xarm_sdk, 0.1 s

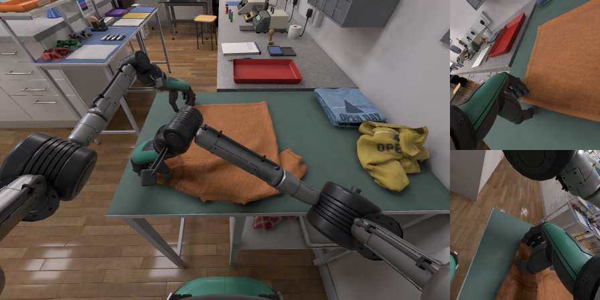R 382 182 916, 1 3 -100, 29 96 3, 40, tips 14 19 124, 21 74 125, 4 74 125, -12 75 122, -28 76 109. L 684 151 916, 2 -3 -100, -65 76 -4, 36, tips 15 -21 124, 21 -72 126, 4 -72 125, -13 -73 122, -28 -75 109. Base. Head 0 44. Camera 120 0 1328, 65 0 -76, 0 -100 0
right.set_servo_cartesian([382.3, 182.2, 916.4, 178.4, 0.1, 163.2])
right.set_gripper_position(354)
right.move_thumb(14.3, 19.2, 124.2)
right.move_index(21.2, 74.3, 125.2)
right.move_middle(4.0, 74.0, 125.4)
right.move_ring(-12.4, 74.9, 121.6)
right.move_little(-28.0, 76.4, 109.1)
left.set_servo_cartesian([684.2, 151.5, 915.6, -178.0, 0.0, -139.5])
left.set_gripper_position(319)
left.move_thumb(14.7, -21.1, 124.3)
left.move_index(21.3, -71.9, 125.7)
left.move_middle(4.0, -72.3, 125.1)
left.move_ring(-12.5, -72.6, 121.8)
left.move_little(-27.6, -74.6, 109.0)
base.move(0.0, 0.0, 0.0)
head.move(0.0, 43.9)

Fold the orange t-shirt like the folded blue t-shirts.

right.set_servo_cartesian([382.8, 181.9, 913.6, 178.4, 0.1, 163.2])
right.set_gripper_position(306)
right.move_thumb(15.3, 23.2, 124.2)
right.move_index(21.2, 72.3, 125.1)
right.move_middle(4.0, 71.5, 125.4)
right.move_ring(-12.4, 70.4, 121.6)
right.move_little(-28.0, 72.4, 109.1)
left.set_servo_cartesian([684.0, 151.8, 913.2, -178.1, -0.1, -139.5])
left.set_gripper_position(271)
left.move_thumb(15.2, -24.6, 124.3)
left.move_index(21.3, -68.9, 124.8)
left.move_middle(4.0, -70.9, 125.2)
left.move_ring(-12.5, -67.6, 121.8)
left.move_little(-27.6, -70.1, 109.0)
base.move(-0.1, 0.0, 0.0)
